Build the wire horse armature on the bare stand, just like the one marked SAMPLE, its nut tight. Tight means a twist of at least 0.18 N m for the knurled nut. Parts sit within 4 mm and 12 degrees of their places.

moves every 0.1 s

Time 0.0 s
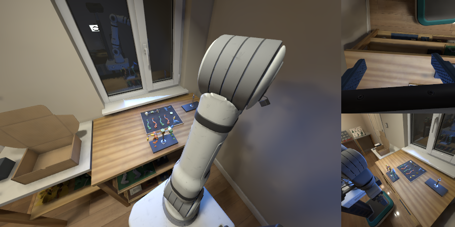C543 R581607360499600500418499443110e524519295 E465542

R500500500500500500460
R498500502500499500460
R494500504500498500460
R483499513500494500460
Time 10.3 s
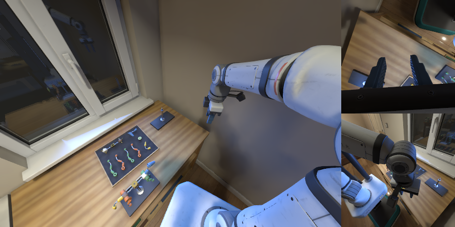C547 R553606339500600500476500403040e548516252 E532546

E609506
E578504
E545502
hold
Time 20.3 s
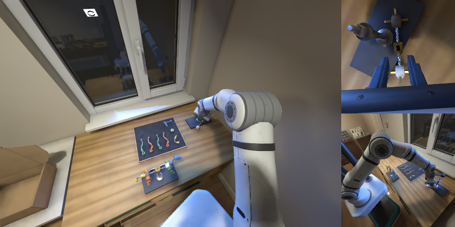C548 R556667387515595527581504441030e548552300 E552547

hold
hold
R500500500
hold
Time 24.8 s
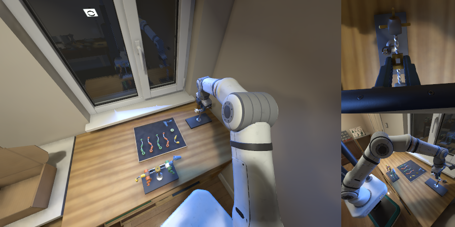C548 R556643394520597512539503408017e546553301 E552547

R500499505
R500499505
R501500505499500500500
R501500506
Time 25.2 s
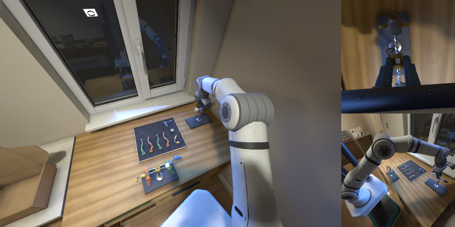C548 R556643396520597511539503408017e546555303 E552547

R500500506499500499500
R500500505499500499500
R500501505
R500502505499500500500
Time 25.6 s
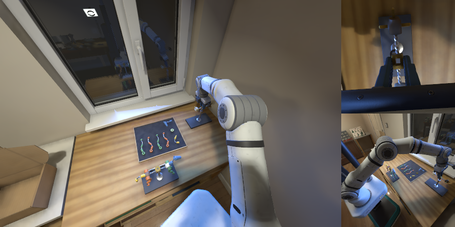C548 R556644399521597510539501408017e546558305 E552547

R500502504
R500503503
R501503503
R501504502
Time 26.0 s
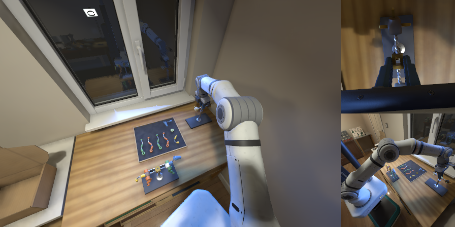C548 R556645400521597509539500408017e546561307 E552547

R500504501
R499503500
R499502499
R500502499
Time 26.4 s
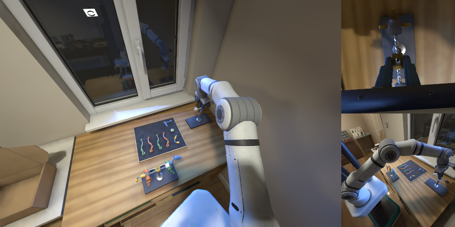C548 R556647401521597509539501408017e546562307 E552547

R500502500
R500503500
R500504500
R500505499
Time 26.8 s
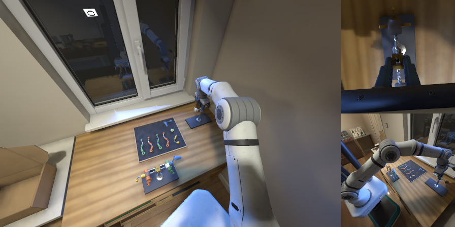C548 R556648401521597509539501408017e546562307 E552547

R500505499
R500505500
R500505500
R500505499
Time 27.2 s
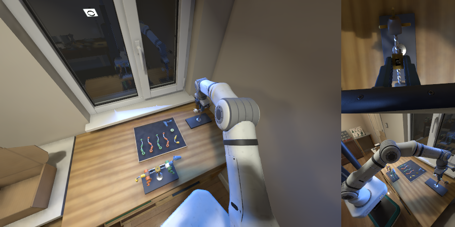C548 R556651401521597509539501408017e546563308 E552547

R500505499
R501505499
R501505499
R500503499
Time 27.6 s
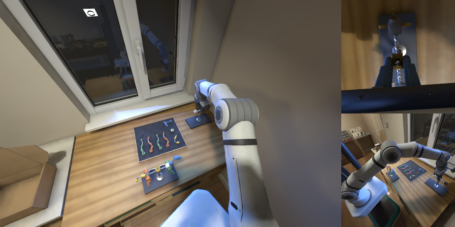C548 R556653401521597510539501408017e546564308 E552547

hold
hold
R500499500500500500500
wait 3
R500500500500500500513
hold
hold
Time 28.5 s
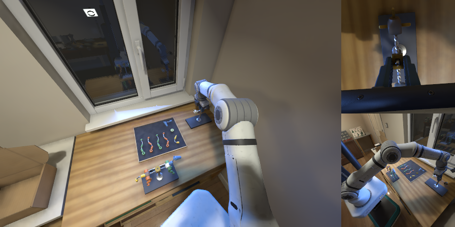C548 R556653401521597510539501408018e546564308 E552547

hold
hold
hold
R500499500
R500497499
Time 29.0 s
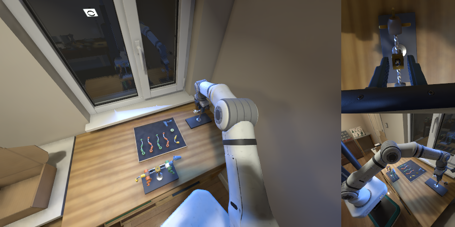C548 R556653401521597510539501408030e546564308 E552547

R499492499
R496480498499499500500
R488468496499496500500
R465465488497487501500
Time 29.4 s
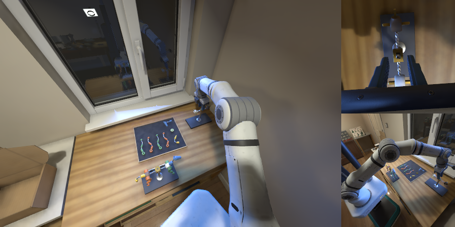C548 R554645400521597509541500409030e545560306 E552547

R441471478495478503500
R428491471494474505500
R426513468494472507500
R430533467494474508500
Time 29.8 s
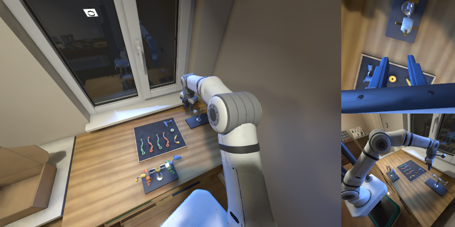C548 R525640389511599508572498430030e534551299 E552547

R436545468494478507500
R447554473494483506500
R460558479495488505500
R478545488497493503500
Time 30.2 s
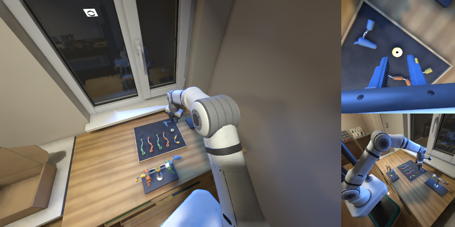C548 R502662377501600501588500452030e525556300 E552547

R493526496
R500511499
R501504500
R500501500
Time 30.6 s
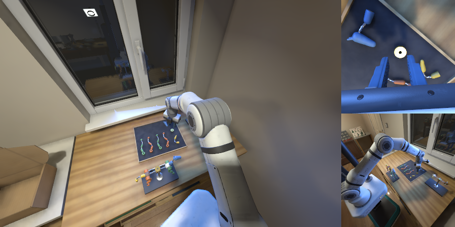C548 R500669376500600500589500454030e523560302 E552547

hold
hold
R500504499500500500514
R501509498
R502515497500501500500
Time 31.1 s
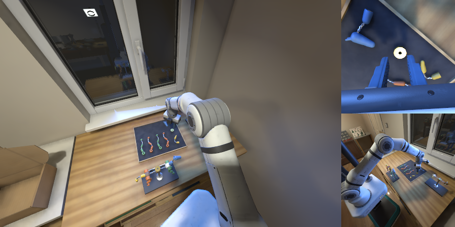C548 R500671375500600500589500454033e523560303 E552547

R502518497
R501517498
R500515499
R500514500
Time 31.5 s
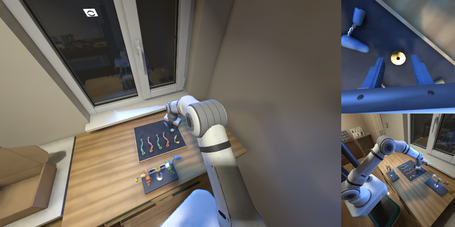C548 R501679375500600500588500453044e522564305 E552547

R500512500
R500508500
R500504499
hold
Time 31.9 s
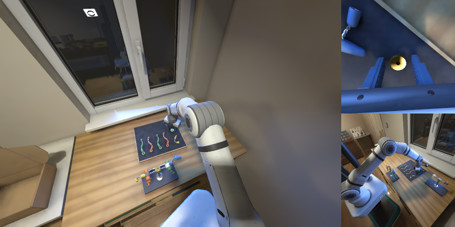C548 R501683375500600500588500453044e522566306 E552547

R500500500
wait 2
R500500500500500500460
R500500500500500500460
R500500500500500500460
R500500500500500500460
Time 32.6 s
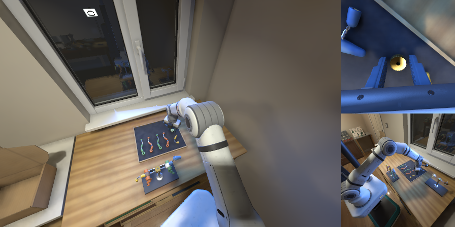C548 R501683375500600500588500453033e522566306 E552547

R500500500500500500467
hold
R500499500
R500497500
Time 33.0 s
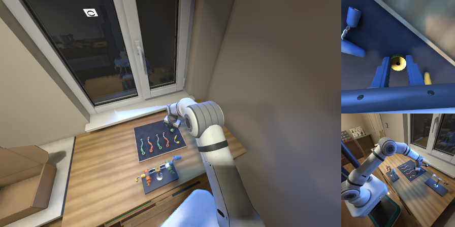C548 R501683375500600500588500453026e522566306 E552547

R501490500
R505470502
R511450505499499500500
R526438513498497499500
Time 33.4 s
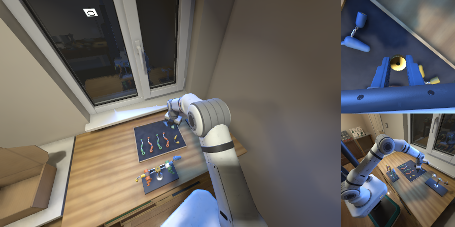C548 R503670376500600500589500453026e525560303 E552547

R542436522497494499500
R552438527497492500500
R557443528498491501500
R563453529500490501500
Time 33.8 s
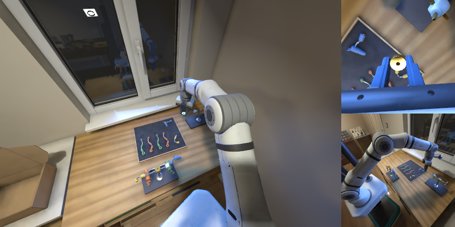C548 R524644386499600496593499464026e537555302 E552547

R568467530501490501500
R568493528503493500500
R561515523504497499500
R537520513503499499500
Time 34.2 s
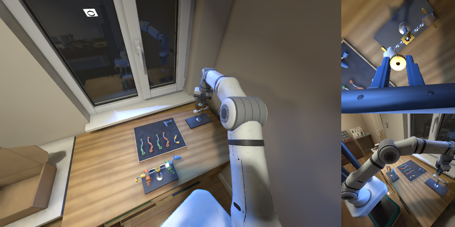C548 R552638398499600499596501474026e550562307 E552547

R513515505
R501508500
hold
R500501500
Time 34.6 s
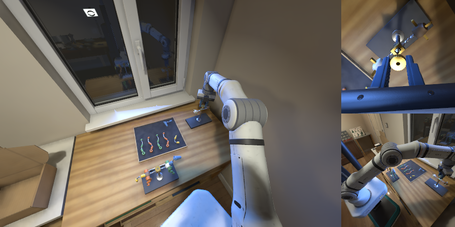C548 R556643399499600501597501474026e552564308 E552547

hold
hold
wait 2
R500500502
R501501503
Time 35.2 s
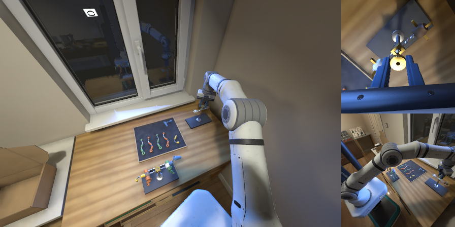C548 R556643400499600501597501474026e552564309 E552547

R501503503
R500504503
R500504502
R500504501
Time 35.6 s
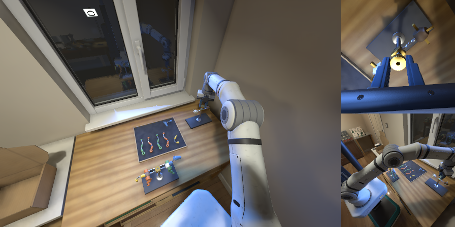C548 R556644401499600501597501474026e552567310 E552547

R500504500
R500504500
R500503500
R500502499
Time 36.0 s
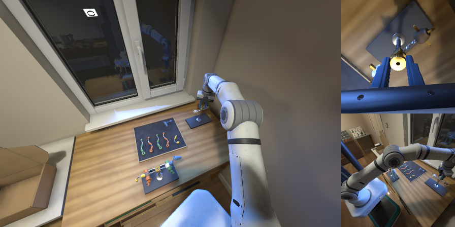C548 R556646401499600501597501474026e552567310 E552547

R500502499
R500502500
R500503500
R500503500
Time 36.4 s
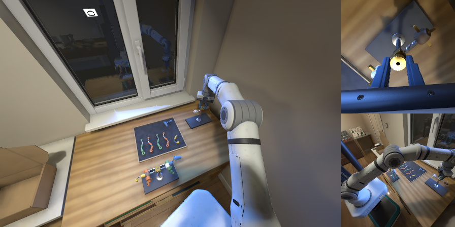C548 R556647401499600501597501474026e552567310 E552547

R500503500
R500502499
R500499500
hold
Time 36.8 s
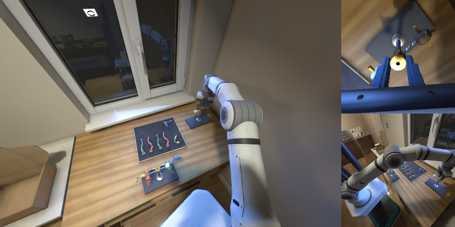C548 R556648401499600501597501474026e552568310 E552547

hold
hold
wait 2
R500499499499523500500
R499500499499546500500
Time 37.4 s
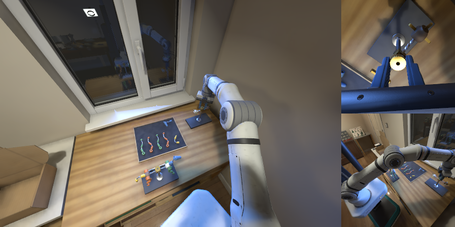C548 R556648401499600500588501452026e552568310 E552547

R499500499500555500500
R499500499500555500500
R499500499500555500500
R499500499500555500500
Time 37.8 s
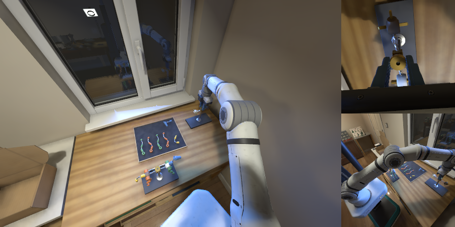C548 R556648401500600501523500403026e552568310 E552547

R499500499500555500500
R499500500500556501500
R499500500500556501500
R499500500500555500500
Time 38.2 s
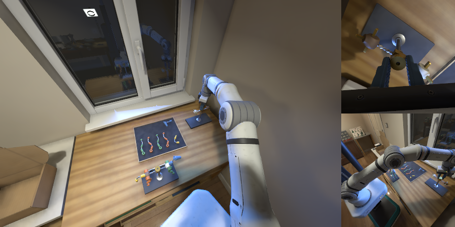C548 R556648401501600500443500418026e552569311 E552547

R499500500500555500500
R499500500500555501500
R499500500500555501500
R500500500500556500500
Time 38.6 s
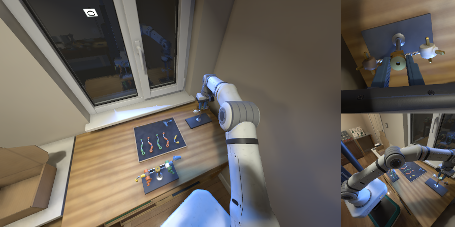C548 R556648401500600499401500487026e552569311 E552547

R500500500500556500500
R500500500500555501500
R500500500500555501500
R500500500500555500500
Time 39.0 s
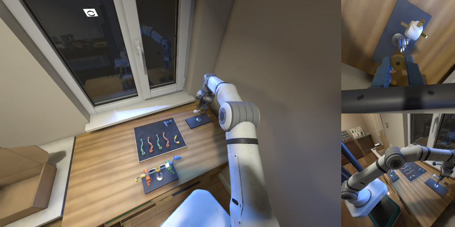C548 R556648401500600498424501565026e552570312 E552547

R500500500500556500500
R500500500500556500500
R500500499500555500500
R500500499501555500500
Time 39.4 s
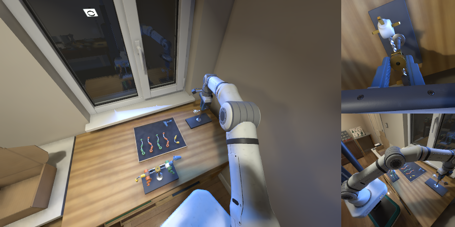C548 R556648401499600499497501600026e552570311 E552547

R500500499500555500500
R500500499500555500500
R500500499500555500500
R500500499500556500500
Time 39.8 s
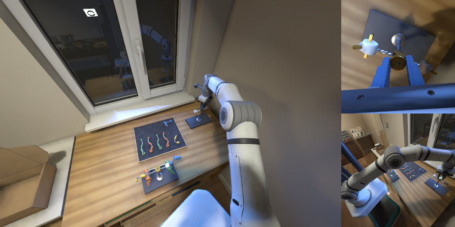C548 R556648401499600500572501569026e552569311 E552547

R500500499500556500500
R500500499500551500500
R500500499500532500500
hold
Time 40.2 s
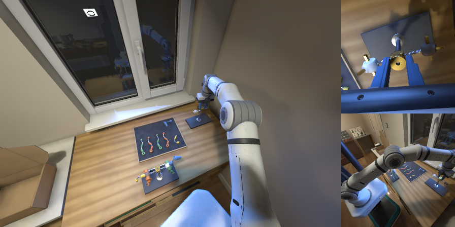C548 R556648401499600500599501516026e552568311 E552547

hold
hold
R500500499500500500510
R500500499500500500508
hold
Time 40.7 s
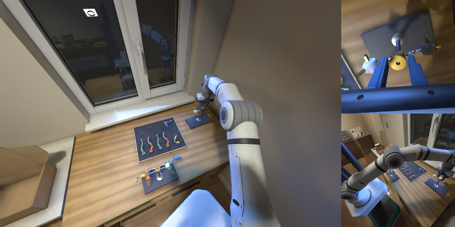C548 R556648401499600500599501515035e552568311 E552547

hold
R500500500500486500500
R500500500500463500500
R500499500500447500500
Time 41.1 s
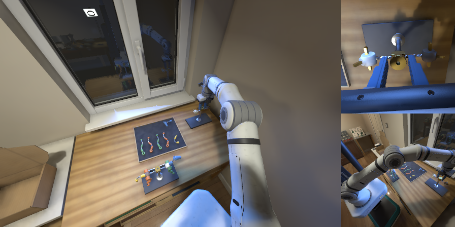C548 R556648401499600500587501550034e552568311 E552547

R500499500500442499500
R500500500500441499500
R499500500500441500500
R499500500500441500500
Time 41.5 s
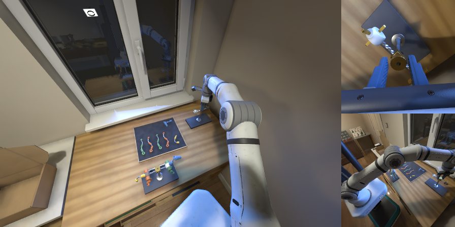C548 R556648401499600500516500599034e552568311 E552547

R500500500500441499500
R500500500500441499500
R500499500500441500500
R500499500500441500500
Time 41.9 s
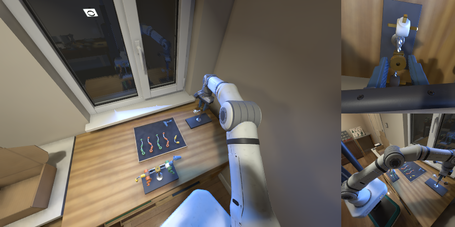C548 R556648401499600500433500574034e552568311 E552547

R500499500500441500500
R500500500500440499500
R500500500500441499500
R500500500500441500500
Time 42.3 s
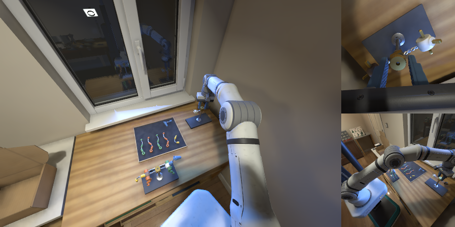C548 R556648401500600500400500494034e552568311 E552547

R500500500500441500500
R500500500500441500500
R499500499500441499500
R500500499500441499500
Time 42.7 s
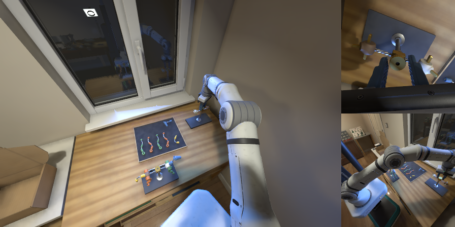C548 R556648401500600500442500418034e552569311 E552547

R500499500500441500500
R500499500500441500500
R500500500500441500500
R500500500500441500500
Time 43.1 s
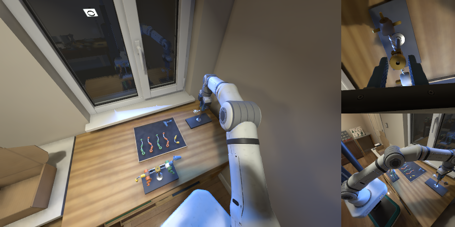C548 R556648401499600499527500404034e552569311 E552547

R500500500500441500500
R500499500500441500500
R500499500501441500500
R500500500501454500500
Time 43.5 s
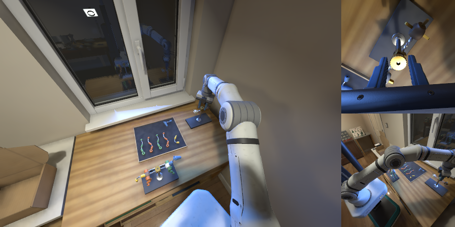C548 R556648401499600500591501459034e552569311 E552547

R500500500500478500500
hold
hold
hold
R500499500500500500467
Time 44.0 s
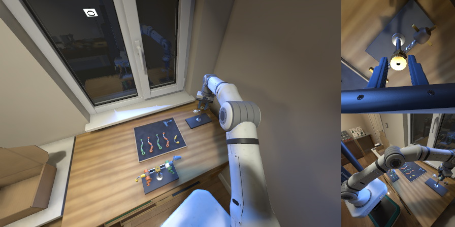C548 R556648401499600499595501469034e552569311 E552547

hold
hold
hold
R499500500500513500500
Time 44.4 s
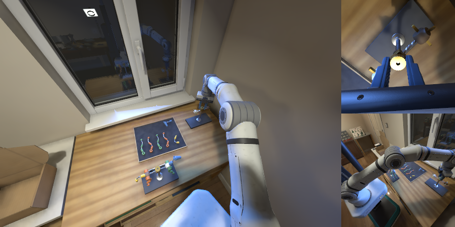C548 R556648401499600499595500469026e552569311 E552547

R499500500500537500500
R500500500500554500500
R500500500500559500500
R500500500500559500500
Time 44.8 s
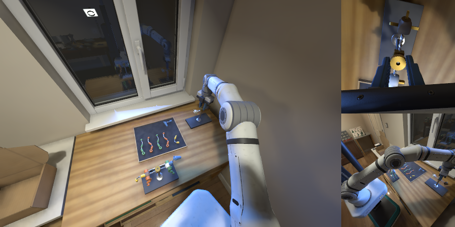C548 R556648401499600499553500415026e552569311 E552547

R500500500500559500500
R500500500500559500500
R500500500500559500500
R500500500500559500500
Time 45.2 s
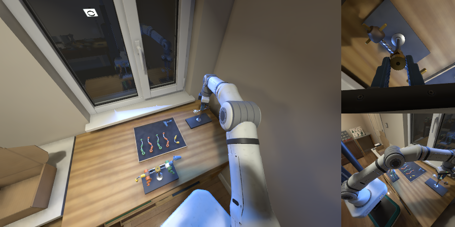C548 R556648401499600500467500406026e552569311 E552547

R500500500500559500500
R500500499500559500500
R500500499500559500500
R500500499500559500500
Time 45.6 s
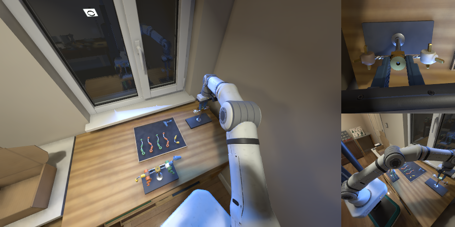C548 R556648401500600500406500466026e552569311 E552547

R500500499500559500500
R500500499500559500500
R499500499500559500500
R499500499500559500500
